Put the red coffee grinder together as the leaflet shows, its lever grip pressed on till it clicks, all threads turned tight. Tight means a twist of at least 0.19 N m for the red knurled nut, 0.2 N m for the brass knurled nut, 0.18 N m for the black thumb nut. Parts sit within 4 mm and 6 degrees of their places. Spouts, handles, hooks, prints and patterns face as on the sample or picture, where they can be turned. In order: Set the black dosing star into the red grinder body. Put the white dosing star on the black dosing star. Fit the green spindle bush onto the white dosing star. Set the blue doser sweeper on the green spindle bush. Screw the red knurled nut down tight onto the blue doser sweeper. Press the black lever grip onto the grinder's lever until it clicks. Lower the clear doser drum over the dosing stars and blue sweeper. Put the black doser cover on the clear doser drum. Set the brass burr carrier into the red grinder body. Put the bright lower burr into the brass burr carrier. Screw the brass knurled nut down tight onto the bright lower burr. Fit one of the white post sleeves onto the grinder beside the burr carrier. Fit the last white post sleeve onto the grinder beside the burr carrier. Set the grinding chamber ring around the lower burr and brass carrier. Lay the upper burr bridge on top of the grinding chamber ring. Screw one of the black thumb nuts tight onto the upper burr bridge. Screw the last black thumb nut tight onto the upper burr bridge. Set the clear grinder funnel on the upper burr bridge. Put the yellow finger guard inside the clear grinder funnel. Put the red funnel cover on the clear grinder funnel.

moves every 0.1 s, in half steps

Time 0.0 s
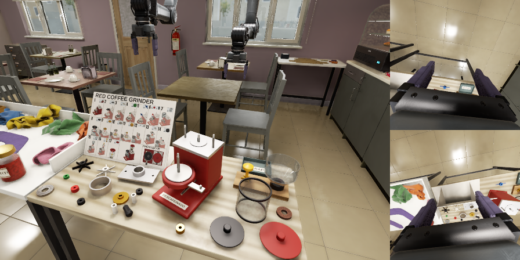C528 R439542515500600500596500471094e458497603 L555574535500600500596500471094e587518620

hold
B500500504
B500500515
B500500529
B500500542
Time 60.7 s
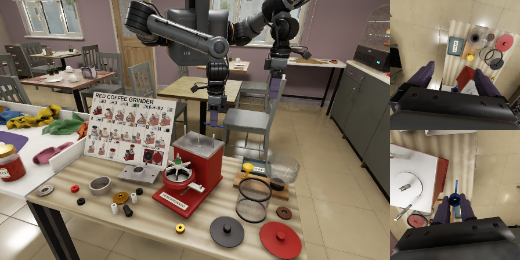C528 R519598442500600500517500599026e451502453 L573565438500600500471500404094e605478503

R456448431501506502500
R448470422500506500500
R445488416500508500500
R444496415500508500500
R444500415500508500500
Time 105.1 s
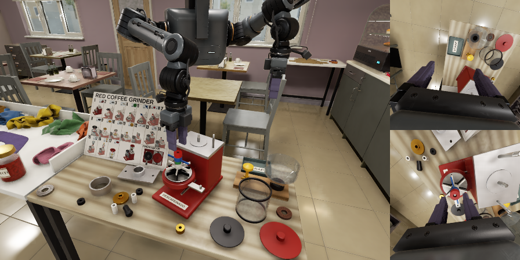C528 R486596392500600500561500579038e445509451 L573565438500600500471500404094e605478503

B500500513
B500500528
B500500542
B500500553
B500500561
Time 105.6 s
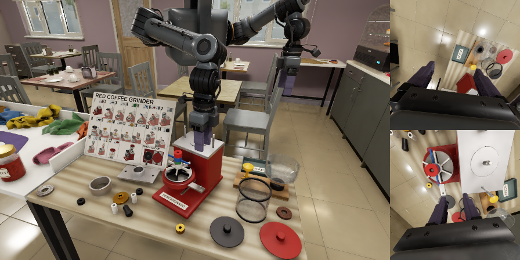C528 R510596392500600500549500587038e459509445 L590565449500600500486500401094e611478516

B500500567
R500500500 B500500571
B500500571
B500500567
B500500560
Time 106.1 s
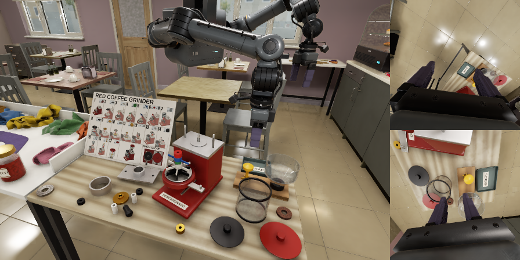C528 R551596399500600500527500596038e490509438 L614565474500600500510500400094e619478547

B500500552
B500500541
B500500527
B500500512
B505503502
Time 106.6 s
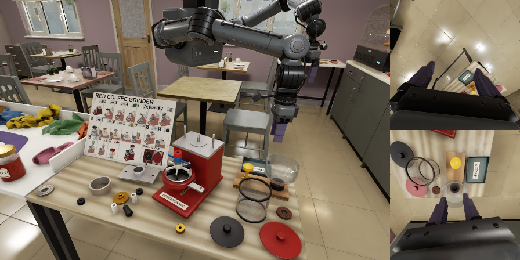C528 R572596407500600500513500599038e507509438 L625565490500600500523500403094e620478563

B515509499
B527516500
B538522501
B546526501
B549528500
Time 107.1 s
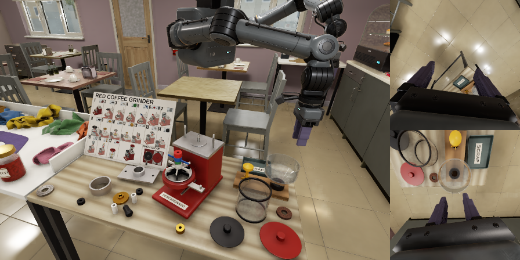C528 R593596401500600500513500599038e525509432 L645565484500600500523500403094e638478557

B548528500
B542525500
B533519500
B522512500
B509505500
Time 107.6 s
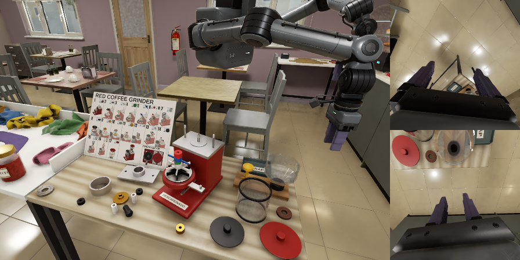C528 R614596394500600500513500599038e548509426 L667564477500600500523500403094e661478550

hold
hold
R498496501 L498498501 B501500500
R503482498e500484500 L503482498e500484500
R503466498e503468501 L503466498e500466500
